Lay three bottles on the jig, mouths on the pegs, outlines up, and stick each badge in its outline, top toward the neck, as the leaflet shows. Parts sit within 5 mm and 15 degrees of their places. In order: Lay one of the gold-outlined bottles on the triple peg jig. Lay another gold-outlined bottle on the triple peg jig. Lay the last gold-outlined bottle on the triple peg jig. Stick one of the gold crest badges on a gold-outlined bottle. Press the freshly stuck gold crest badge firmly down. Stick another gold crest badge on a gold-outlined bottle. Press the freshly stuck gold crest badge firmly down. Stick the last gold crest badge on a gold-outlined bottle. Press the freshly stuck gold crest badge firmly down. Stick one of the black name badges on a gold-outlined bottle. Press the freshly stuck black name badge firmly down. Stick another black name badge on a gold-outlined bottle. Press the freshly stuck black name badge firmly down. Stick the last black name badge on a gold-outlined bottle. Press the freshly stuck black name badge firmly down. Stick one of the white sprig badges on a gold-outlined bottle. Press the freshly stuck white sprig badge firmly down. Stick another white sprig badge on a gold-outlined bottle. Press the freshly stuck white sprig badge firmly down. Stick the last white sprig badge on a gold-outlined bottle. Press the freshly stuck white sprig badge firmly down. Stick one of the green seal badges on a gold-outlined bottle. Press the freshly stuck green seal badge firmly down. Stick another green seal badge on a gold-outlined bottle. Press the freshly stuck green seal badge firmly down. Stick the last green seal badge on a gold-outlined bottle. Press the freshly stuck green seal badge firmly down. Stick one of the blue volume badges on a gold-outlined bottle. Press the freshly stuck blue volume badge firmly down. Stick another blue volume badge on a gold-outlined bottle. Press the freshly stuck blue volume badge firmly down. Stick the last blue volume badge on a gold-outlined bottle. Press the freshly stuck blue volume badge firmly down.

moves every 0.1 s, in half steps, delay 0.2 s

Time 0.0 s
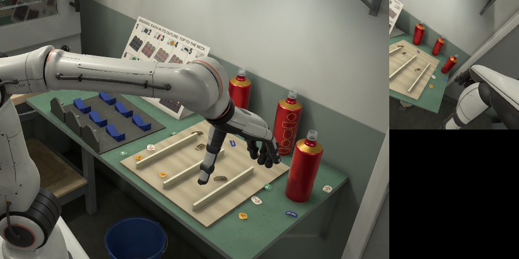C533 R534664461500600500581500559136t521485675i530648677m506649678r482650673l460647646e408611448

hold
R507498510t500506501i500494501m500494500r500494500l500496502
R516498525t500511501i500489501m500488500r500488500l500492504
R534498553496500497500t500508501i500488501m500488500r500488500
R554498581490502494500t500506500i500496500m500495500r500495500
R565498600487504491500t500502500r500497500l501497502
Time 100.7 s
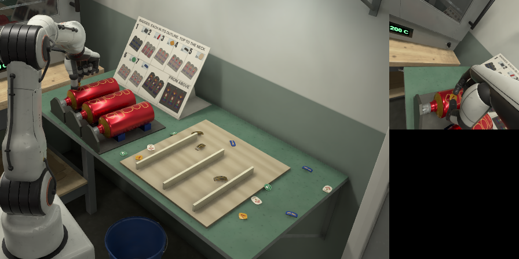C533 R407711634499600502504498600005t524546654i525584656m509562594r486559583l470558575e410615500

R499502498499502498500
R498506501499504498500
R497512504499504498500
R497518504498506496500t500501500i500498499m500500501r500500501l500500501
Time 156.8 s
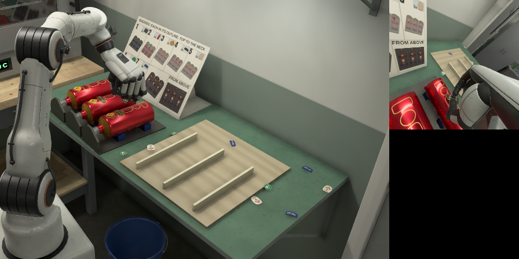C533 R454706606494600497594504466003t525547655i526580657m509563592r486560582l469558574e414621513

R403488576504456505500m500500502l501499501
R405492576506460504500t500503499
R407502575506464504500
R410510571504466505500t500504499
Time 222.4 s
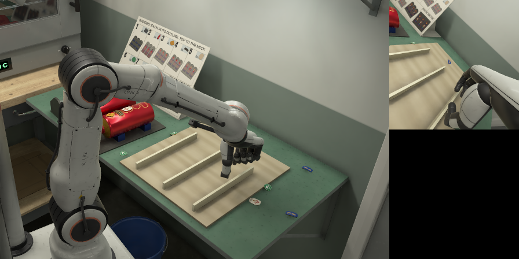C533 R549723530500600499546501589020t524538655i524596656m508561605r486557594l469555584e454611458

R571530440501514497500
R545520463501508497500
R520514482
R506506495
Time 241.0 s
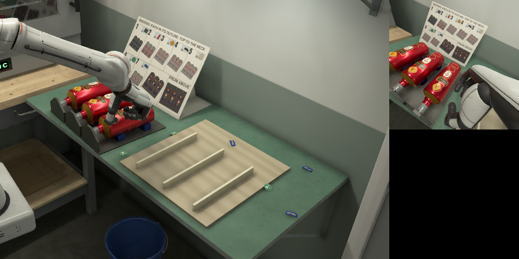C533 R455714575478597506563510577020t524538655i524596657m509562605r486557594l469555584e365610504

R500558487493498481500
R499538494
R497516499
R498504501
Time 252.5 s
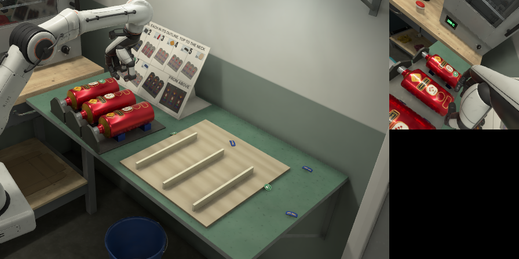C533 R452705635519597482431526568020t524538654i524596656m509561605r486557594l469556585e399635548

R611502421493506494500
R606516426494506496500
R601534428496506495500
R588556439496506495500
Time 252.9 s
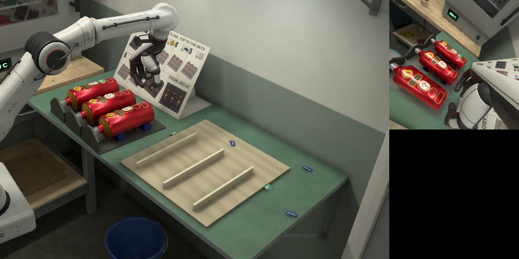C533 R476703618520596480435529570020t524538654i524596656m509561605r486557594l469556585e410640545

R573574448
R547584464498502496500
R526580479497502495500
R509562491
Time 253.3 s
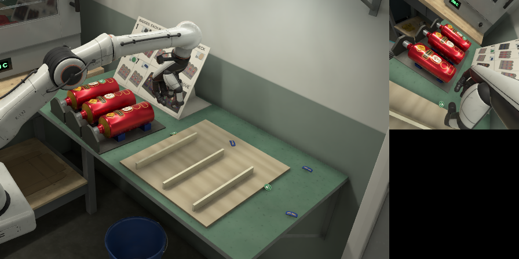C533 R496715604521595477438531572020t524538654i524596656m509561605r486557594l469556585e421649542

R503538496
R500516500
hold
hold
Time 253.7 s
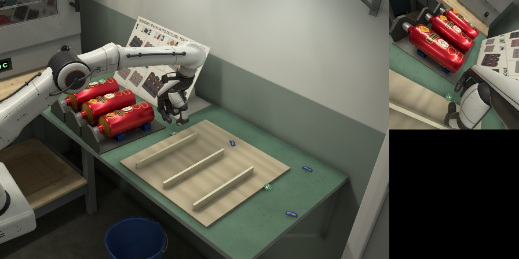C533 R500729601522594475440533572020t524538654i524596656m509561605r486557594l469556585e423651542

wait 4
R497498499
hold
hold
hold
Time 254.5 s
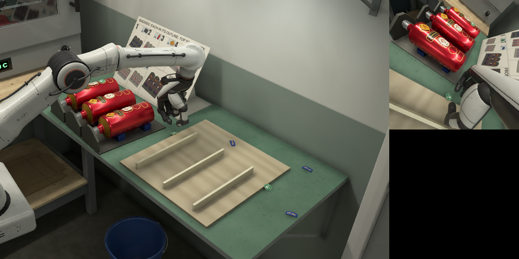C533 R500730602523594475439534572020t524538654i524596656m509561605r486557594l469556585e422651542

R499488498502506499500
R499476498505514496500
R496472497509534491500
R496476497514552487500
R498478496516562483500
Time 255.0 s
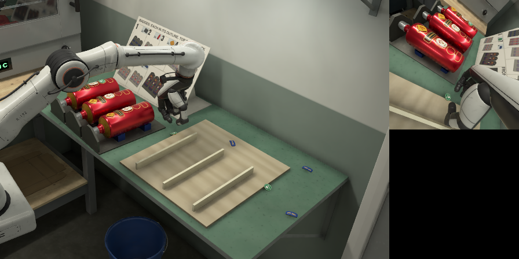C533 R500727602523594475444533576020t524538654i524596656m509561605r486557594l469556585e421648541

R498480496517564481500
R497488495517562481500
R497494493517560481500
R497502495517556481500
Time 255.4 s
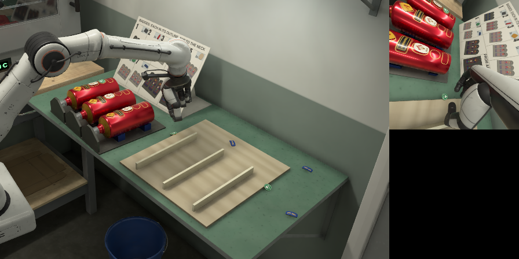C533 R500723602522594475486529595020t524538654i524596656m509561605r486557594l469556585e410633533

R496506495516552482500
R497510495513548485500
R498510496509542487500
R499510498507536488500
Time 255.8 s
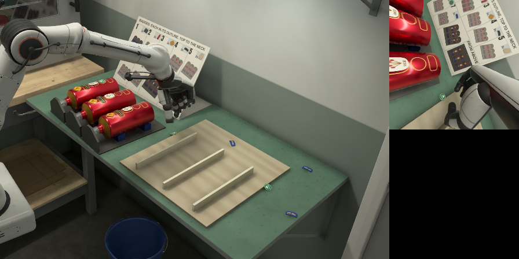C533 R500724601523594476531516594020t524538654i524596656m509561605r486557594l469556585e398624528

R497510499507532488500
R497508499508530489500
R497508499506526490500
R497510499503518492500
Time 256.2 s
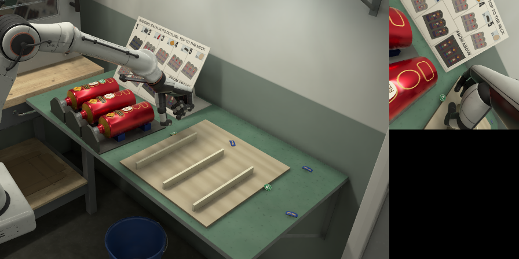C533 R500726600523594476558506581020t524538654i524596656m509561605r486557594l469556585e394621528

R499512498502510495500
R499510498501504497500
hold
hold
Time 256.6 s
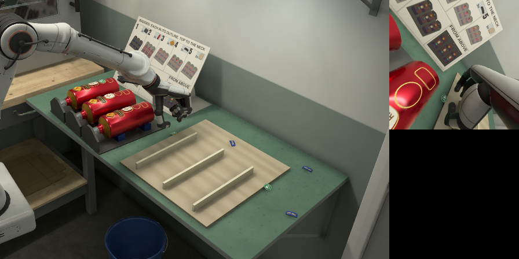C533 R500729600524594476570500572020t524538654i524596656m509561605r486557594l469556585e392621529

hold
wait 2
R499502498
R497510499
R496520500499502498500
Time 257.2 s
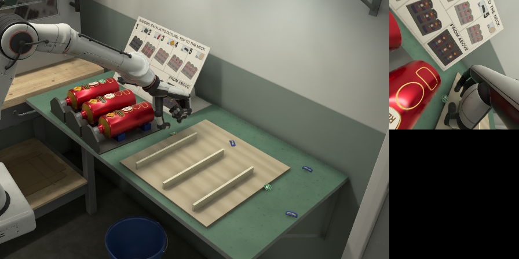C533 R500729601524594476570500571020t524538654i524596656m509561605r486557594l469556585e393621529

R497528499
R497532499500500500500
R499532498
R499526498
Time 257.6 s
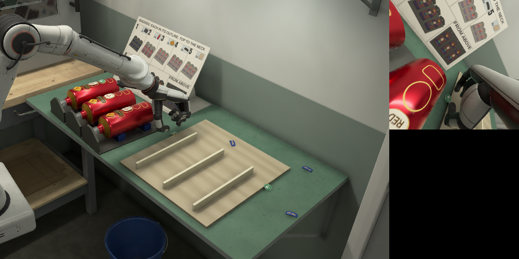C533 R499734601525594476571500571020t524538654i524596656m509561605r486557594l469556585e394622530

R499514498
hold
hold
hold
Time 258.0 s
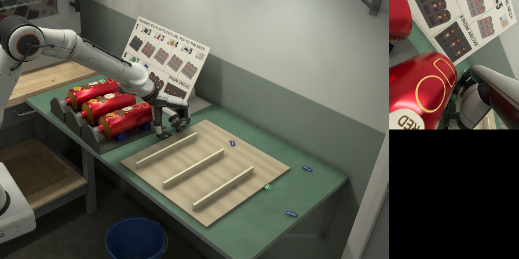C533 R499739601524594476570500571020t524538654i524596656m509561605r486557594l469556585e396624532

hold
Rt500506500i500495500
R499496498
hold
Ri500495500
hold
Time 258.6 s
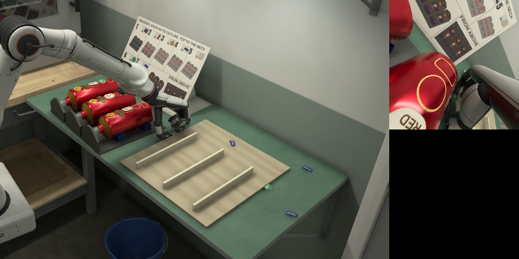C533 R499739601525594476570500571014t524542654i524592656m509561605r486557594l469556585e395624532

Ri500497500
Rt500498500
Rt500501499i500497499m500501499r500500499l501500499
Rt500501500i500499500m499501500r500501500l501500500
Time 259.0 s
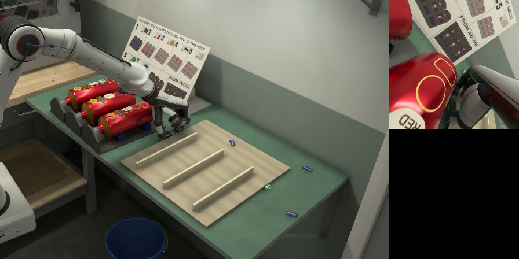C533 R499739601525594476570500571010t524544654i525588657m509561605r486557594l469556585e395624532

Ri500499500
Rt500502501i500501501r500500501
Ri500501500m500500501
R499494498
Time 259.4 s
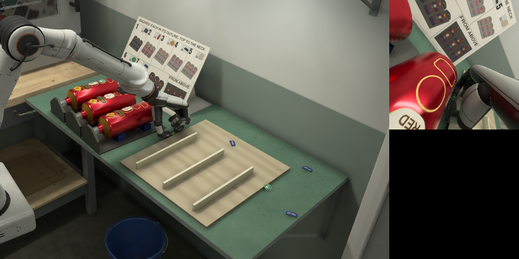C533 R499739601525594476570500571009t524544654i525587657m509562605r486557593l470556585e395624532

R499488498
R499482498
R501478497
R504476498
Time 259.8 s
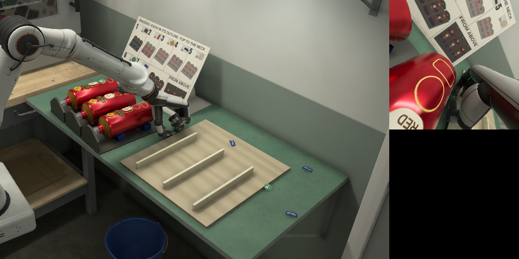C533 R499738601525594476570500571008t524546655i525588657m509562605r486557594l470556585e395623532

R512480501504500505500
R524486504509498509500
R537494507513498514500
R544496508516498515500
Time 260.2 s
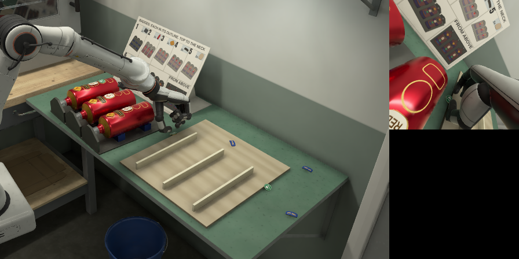C533 R500734601524594477570500571008t524546655i525588657m509562606r486557594l470556585e395623531

R546498509518496516500
R552498511519496517500
R552498511521496517500
R543502511519496513500
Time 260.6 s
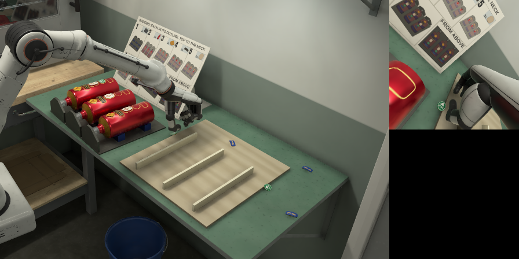C533 R509734604513598487569500573008t524546655i525588657m509562606r486557594l470556585e403627531

R532508507516498510500
R518516505
R508518498505500502500
R502514499
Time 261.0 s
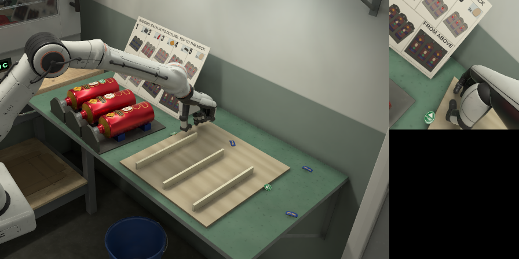C533 R518735607502600499567499575008t524546655i525588657m509562606r486557594l470556585e413635532

R499508498t500496500i499504500
Rt500492500i499508500
Ri499507500
hold
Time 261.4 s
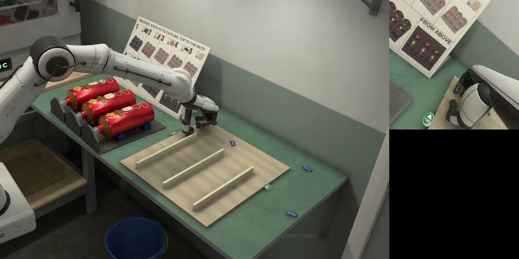C533 R519738607501600501567498575009t524545655i525589657m509562606r486557594l470556585e415637532

hold
hold
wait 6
R496486497
R492474497497500499500
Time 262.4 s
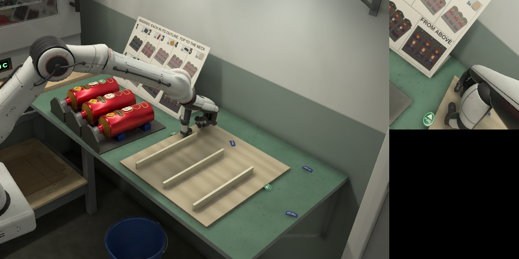C533 R519738607501600501567498575020t524538655i524595657m509562606r486557594l470556585e415636532

R477460493492502493500
R459456488485504487500
R452464487479504483500
R450478488475504481500
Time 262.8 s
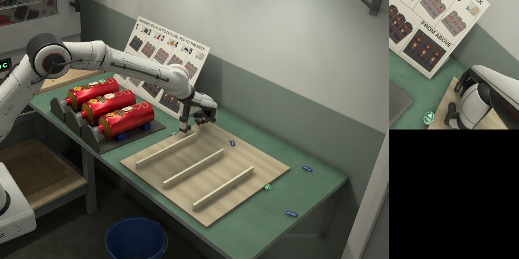C533 R517734607504600499567499574020t524538655i524596657m509562606r486557594l470556585e411633531

R448486487475504481500
R449488486478502482500
R456496487484502485500
R463506487489502490500
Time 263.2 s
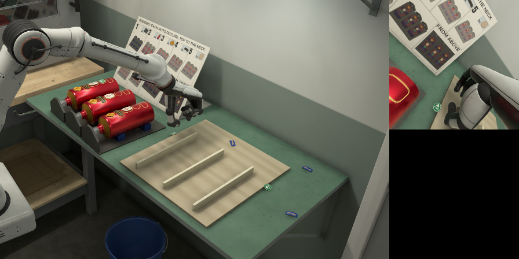C533 R507728603517597483570500572020t524538655i524596657m509562606r486557594l470556585e399625530

R476510491
R489508496
R496504497
R498502496498500501500
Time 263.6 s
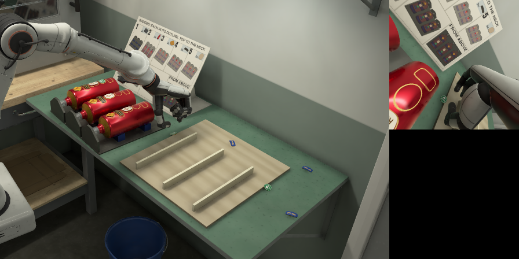C533 R500728600525594476570500571020t524538655i524596657m509562606r486557594l470556585e392621529

hold
hold
hold
R499502498
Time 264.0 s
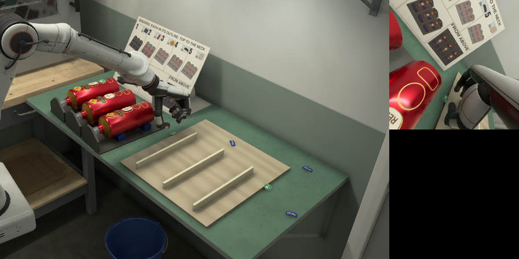C533 R499729600524594475570501571020t524538655i524596657m509562606r486557594l470556585e392621529

R497510499
R496520497502498499500
R498528496
R498534496
R499534498
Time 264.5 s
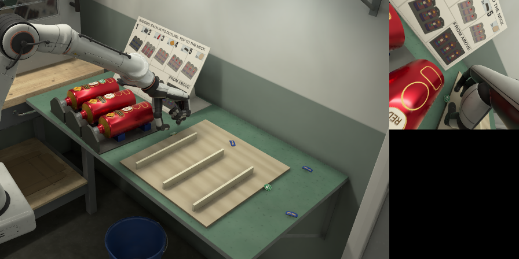C533 R499732600524594475570501571020t524538655i524596657m509562606r486557594l470556585e393622530

R499524498
R499512498
R499504498500500500500
hold
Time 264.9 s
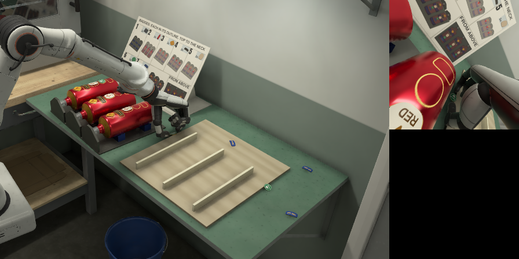C533 R499739600524594475570501572020t524538655i524596657m509562606r486557594l470556585e395623532

hold
Rt500506500i500497500
Rt500508500i500495500
hold
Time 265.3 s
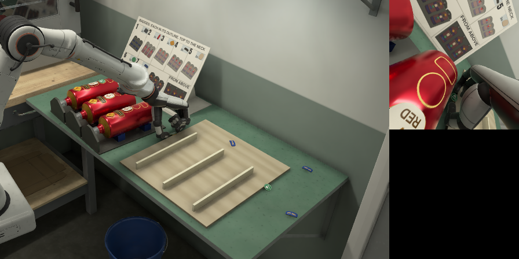C533 R499739600524594475570501572020t524538655i524595656m509562606r486557594l470556585e395624532

Rt500502500i500495500
Ri501495500
Rt500500499
Rt500498500i500500501
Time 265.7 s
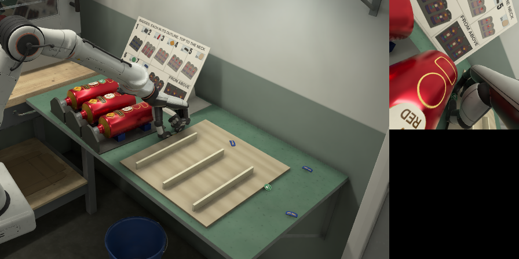C533 R499739600524594475570501572010t524545655i525590656m509562605r486557594l470556585e395624532

Rt500501499i500498499m500500499r500500499l500500499
Rt500503499i500496499m500500496r500500496l500500497
Rm500499495r500500496l500500496
Rm500500495r500500496
Rt501503499m500500495r500500496l501501496
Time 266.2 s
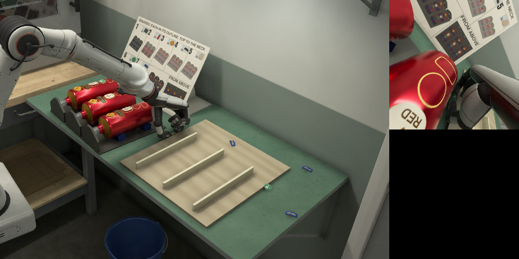C533 R499740600524594475570501572008t524545654i525587656m509562604r486557593l470556584e396624532

Rm500500496r500501496
Ri501497499m500501496l500501497
R499500498r499501498l500501498
Rr499502498
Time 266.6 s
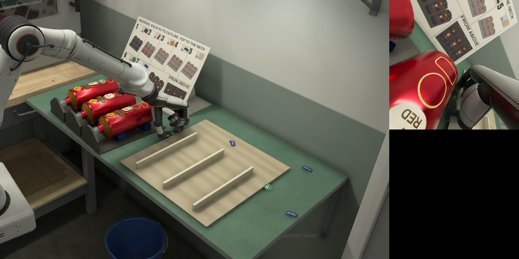C533 R499740600524594475570501572007t524546654i525587656m509562597r486557587l470557579e395624532

Ri500497499m500500499r499502498l500500499
Rm500500499r500502498l500500499
Rm500500498r500501498l500500498
Rt500502500
R501498497i500498500
R500494496t500501500l501500500
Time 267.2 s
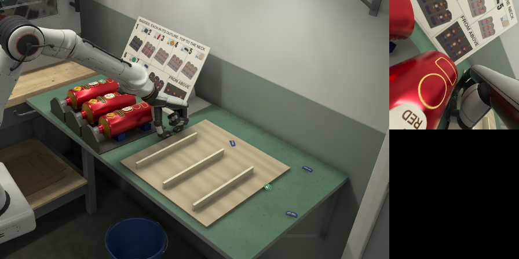C533 R499739600524594475570501572006t525547653i525585655m509563594r486560583l469558576e395624532

R500486496i500499500m500500501r500500501l501500501
R499478498m500500503r500499502l501500502
R501476502503500501500t500500501m500500504r500499503l501499503
R505478502504500503500i500501500m500500504r500499503l501499503
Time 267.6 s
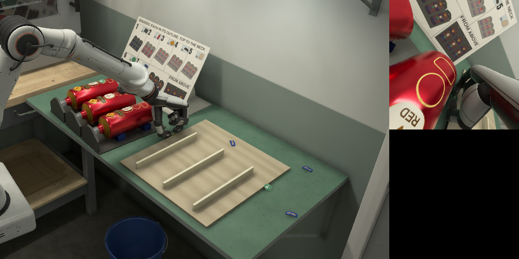C533 R499739600524594475570501572006t525547654i525585656m509563593r486560583l469558575e395623531

R519482502505498506500t500499500m500500504r500499504l501499503
R532488507510496511500t499500500i500499500m500499504l500499503
R542494509516496515500i500501500m500500504r500499503
R546496509518496516500i500499500m500500503r500500502l500500502
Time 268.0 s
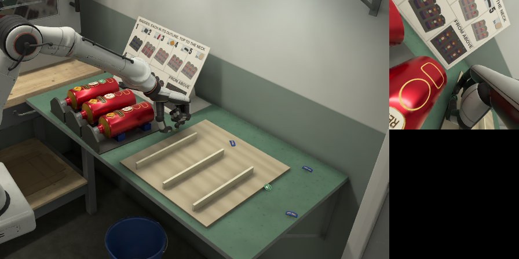C533 R501734601522595477569501572006t525547654i525586656m509562598r486558587l470557579e395623530

R549496510518496516500i500501500r500500502
R552498513521496517500t501500500m500500502r500500502l501500502
R548500513520496515500
R540504510517498512500
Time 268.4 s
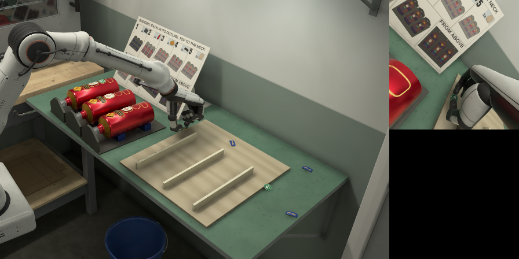C533 R510734604511599489567501574006t524547654i525586656m509562602r486558590l469556582e404628531

R525510506513498509500
R512518501i500499500m500500501
R504516498
R500512500r500500501
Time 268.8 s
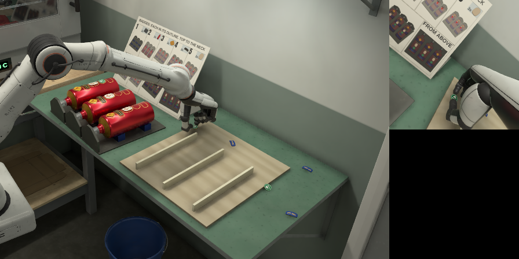C533 R518735607501600500565499576006t525547654i525586656m509562603r486558592l470556583e414636532

R499504498t500498500i500501500
Rt500495501i499505501m500500501l500500501
Rt499491502i498509501m500500502r500500501
Rt499493500i498509500l500500501
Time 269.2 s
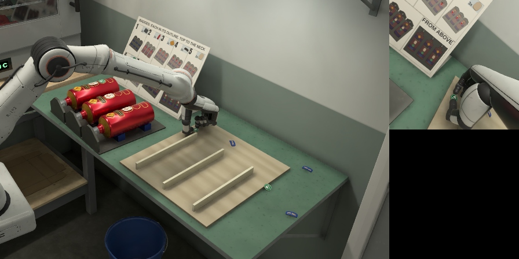C533 R519738608501600501565498576006t525547654i526586656m509562604r486557592l470556583e415637532

Rt500495500i499507500
Rt500497500i499504500
Ri500502500
Rt500499500
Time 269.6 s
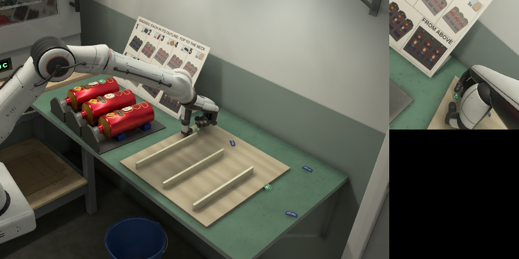C533 R519738607501600501565498576019t524539655i524595656m509562605r486558593l470556584e415637532

hold
hold
Rt500501500
Rt500503499i500498499m500500499
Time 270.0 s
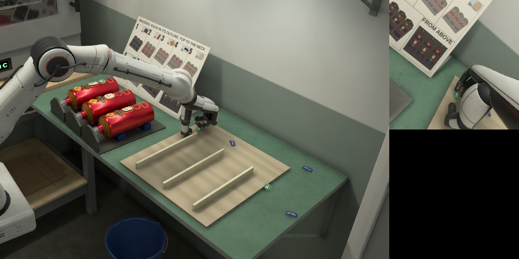C533 R519738607501600501565498576021t524537655i524597656m509562605r486558593l470556584e415637532

Rt500505499i500496499m500500496r500500496l500500497
Rt501505499i501495499m500499495l501501496
Rm500500495r500500496
Rt500497501i500502501m500500504r500500503l500500503
Rr500500503l500499504
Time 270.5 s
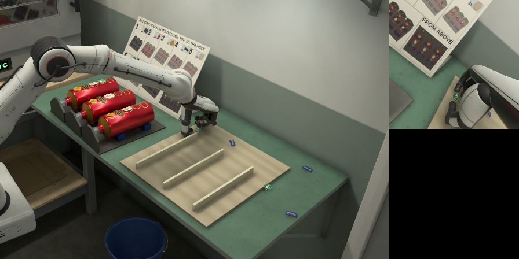C533 R519738607501600501565498576015t524541654i524593655m509561602r486558590l470556582e415637532

Rt499496501i499503501l500500503
Rr500500502l500500501
Rt500498500
hold
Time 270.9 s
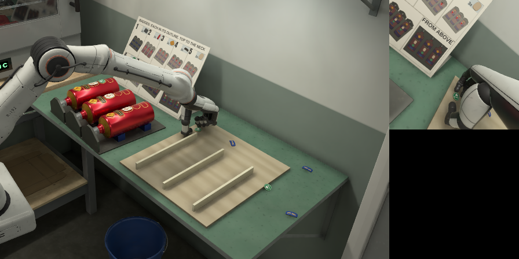C533 R519738607501600501565498576018t524539655i524595656m509561606r486557592l470556584e415637532

R500496500501502502500
R500486500500504504500t500501500
R502476499497512512500t500501500
R504472500491528524500
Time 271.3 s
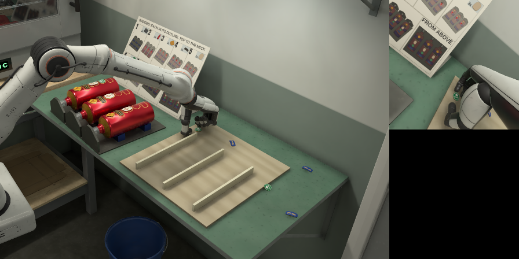C533 R519738608501600502565498576020t524537655i524595656m509561606r486557594l469556585e415637532

R507476501487542528500
R507482501483552526500
R504482500482558517500
R502484499481562507500
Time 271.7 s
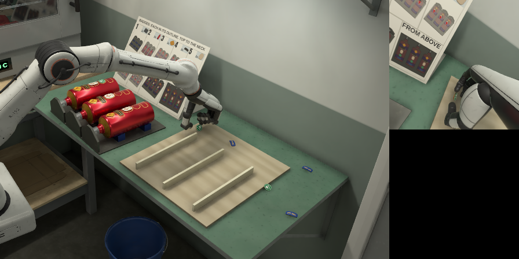C533 R519733608485599498578513561019t524538655i524595656m509561606r486557594l469556585e418641535

R499484498481562498500
R499486498484562490500
R499486498488560484500
R496484497492558477500
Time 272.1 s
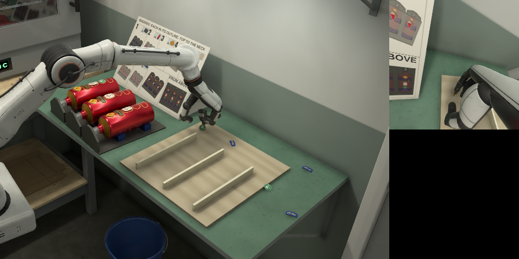C533 R519730607476597496595525518019t524538655i524595656m509561606r486557594l469556585e419646541

R495486498494554474500
R496492497496544473500
R498500496496532478500
R496508497499520487500
